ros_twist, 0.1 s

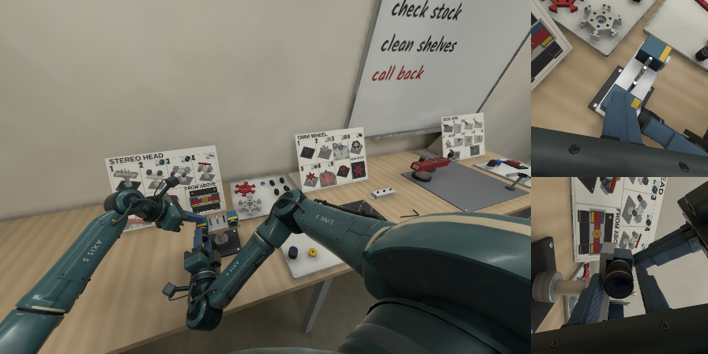R 507 -68 128, 97 -25 0, 8 32 94, 40. L 557 -73 159, 9 -68 -73, -99 -13 0, 0. Base. Camera 104 -47 594, 70 -44 -56, -53 -85 0

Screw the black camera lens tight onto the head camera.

right_twist: {linear: {x: 0.000, y: 0.000, z: 0.000}, angular: {x: 0.00, y: 0.00, z: 0.00}}
right_gripper: {position: 0.034}
left_twist: {linear: {x: 0.000, y: 0.000, z: 0.000}, angular: {x: 0.00, y: 0.00, z: 0.00}}
left_gripper: {position: 0.000}
cmd_vel: {linear: {x: 0.000, y: 0.000}, angular: {z: 0.00}}
